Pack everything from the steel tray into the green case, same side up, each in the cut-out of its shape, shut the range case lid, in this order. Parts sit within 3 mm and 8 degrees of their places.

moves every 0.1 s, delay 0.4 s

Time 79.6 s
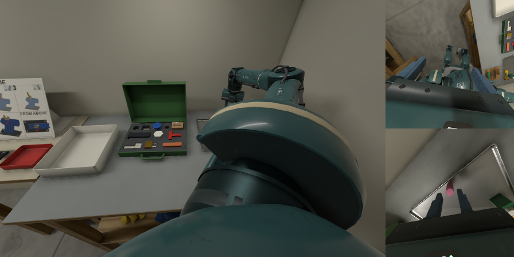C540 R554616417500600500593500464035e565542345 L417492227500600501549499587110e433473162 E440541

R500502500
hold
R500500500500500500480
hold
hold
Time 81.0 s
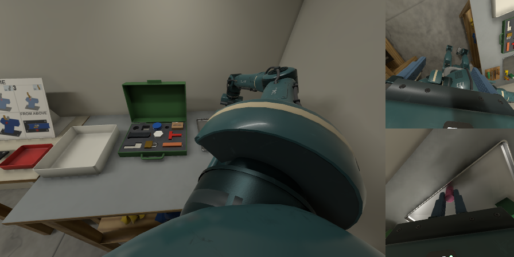C540 R554621417500600500593500464020e563542347 L417492227500600501549499587110e433473162 E440541

R481480488500497500500
R469484481500496500500e514501489
R459489476500494500500e511502492
R453492472500494500500e506502494
R451494470500493500500e502500499
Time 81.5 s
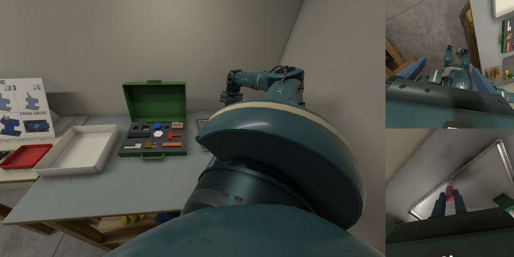C540 R550614414500600500594500466020e567541344 L417492227500600501549499587110e433473162 E440541

R451494470499493501500e498500501
R451494470499493501500
R449494472499493500500
R447495478500493500500
R446494485500493500500
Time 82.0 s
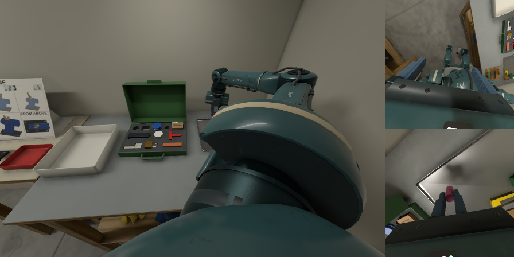C540 R526610400500600500597500477020e570542342 L417492227500600501549499587110e433473162 E440541

R445495493500493500500
R443496499499493500500
R442498504500493501500
R443499505500493501500
R448502504500494501500
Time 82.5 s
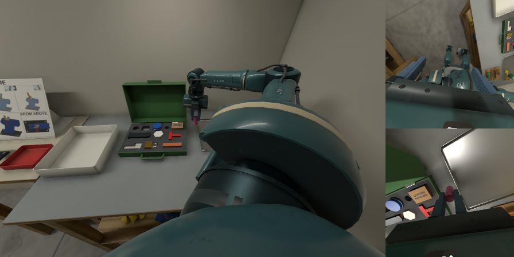C540 R499607391501600500599499489020e559541349 L417492227500600501549499587110e433473162 E440541

R454506503500495500500e457499509
R469511502501496500500e469501505
R483514502e483502502
R494513501
R499507501
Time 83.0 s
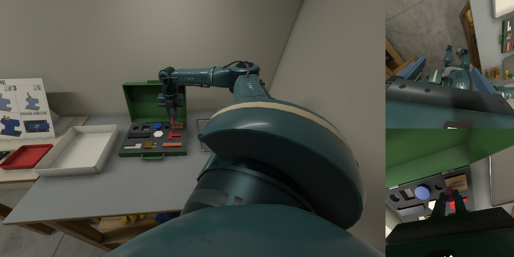C540 R471608393500600499600500501020e534541357 L417492227500600501549499587110e433473161 E440541

hold
hold
hold
R500501499
R500503499
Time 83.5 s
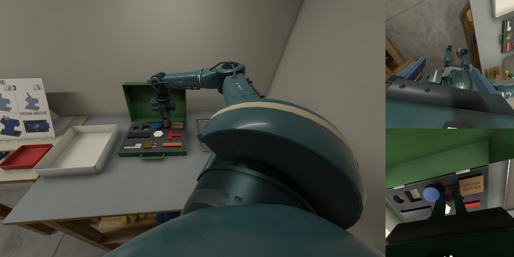C540 R466613393500600500600500502020e529542357 L417492227500600501549499587110e433473162 E440541

R500504499
R500505499
R500506500
R500506500
R500505500
R500505500
R500505500
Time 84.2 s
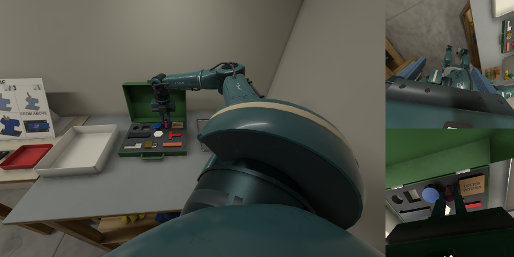C540 R466614393500600500600500502020e529543357 L417492227500600501549499587110e433473162 E440541

R500505500
R500505500
R500506500
R500506500
R500505500
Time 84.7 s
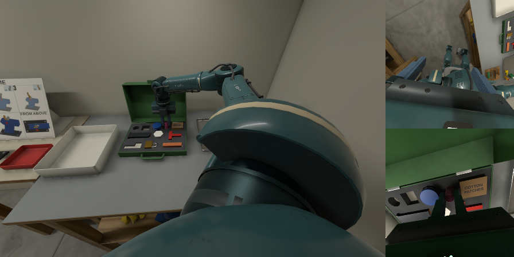C540 R466617393500600500600500502020e529543357 L417492227500600501549499587110e433473162 E440541

R500503500
hold
hold
R500500500500500500510
R500500500499500500507
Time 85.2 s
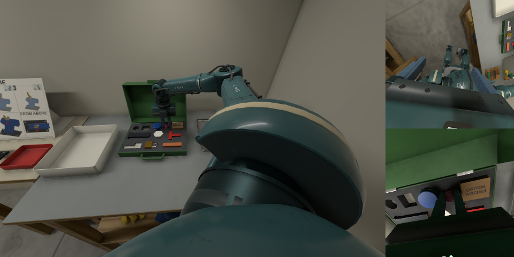C540 R466620393500600500600500502020e528544357 L417492227500600501549499587110e433473162 E440541

hold
R500500500500500500500
hold
hold
R500498500
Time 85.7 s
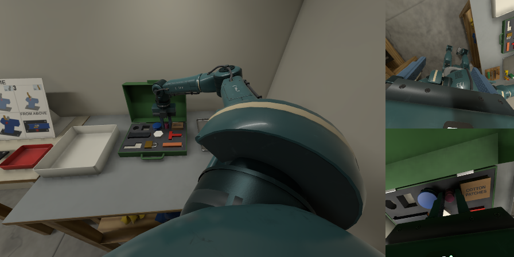C540 R466620393500600500600500502027e528544357 L417492227500600501549499587110e433473162 E440541

R500495500
R501486500
R504479500500501500500
R514477498500505500500
R526481496500509500505
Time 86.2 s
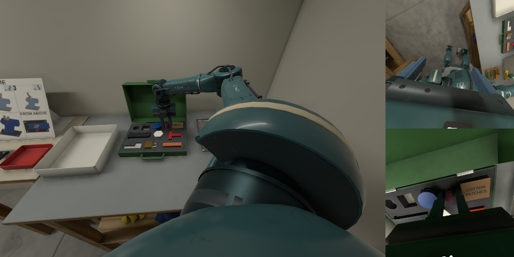C540 R466619393500600500600500502027e528544357 L417492227500600501549499587110e433473162 E440541

R540488495500514500500
R548494493500518500513
R554497492500520500500
R555497492499520500508
R555498493499519500500
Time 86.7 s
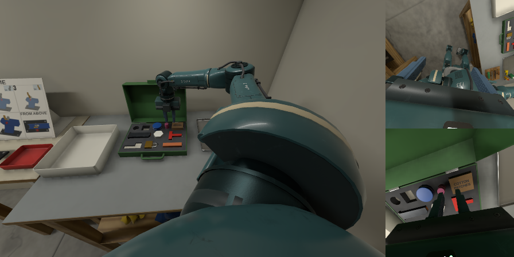C540 R476610391500600500599500490032e540541356 L417492227500600501549499587110e433473162 E440541

R556498495500519500503
R556497496500520500500e541502472
R555497496499520500500e536504471
R555498497499519500500e533505471
R556498498500519500500
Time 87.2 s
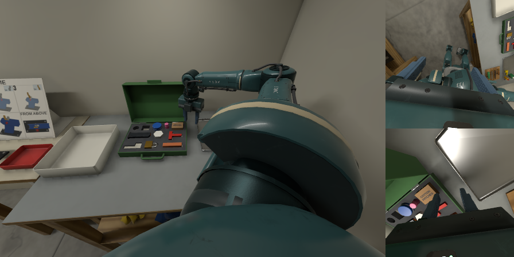C540 R505608387500600501590500456051e565541345 L417492227500600501549499587110e433473162 E440541

R555498497500520499500
R556498497500520499500
R555497498500519500500e522501470
R556498497499520500500e519501472
R556498497499520500500e515502475
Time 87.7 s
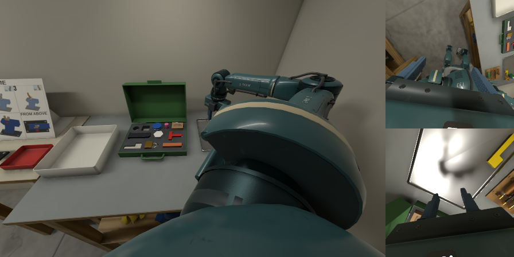C540 R531607386499600500571501430051e580543333 L417493227500600501549499587110e433473161 E440541

R555497497500519499500e513499477
R553498498500519499500e511498478
R550499498500518500500e508501483
R539502499500514500500
R525505499500508500500
